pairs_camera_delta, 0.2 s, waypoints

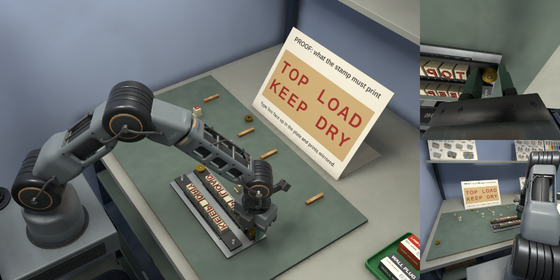R 113 228 1239, 1 72 69, 78 43 -46, 34. Base. Camera 1070, 0 -73 -69

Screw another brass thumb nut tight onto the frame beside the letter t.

position x=+0 y=+0 z=+0 rotation rx=+0.0 ry=-3.6 rz=-3.4 grip=-20 | base forward=+0 left=+0 turn_left=+0.0
